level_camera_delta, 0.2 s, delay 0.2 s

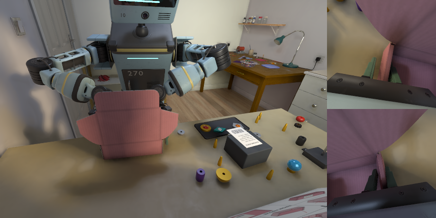R -220 444 470, 10 84 -54, -99 1 -16, 22. L 0 450 508, 9 84 -54, -98 -2 -18, 30. Base. Camera 476, 1 49 87, 100 -2 0

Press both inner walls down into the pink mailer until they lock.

R495501499500500499485 L500509501500500499500 B500500500
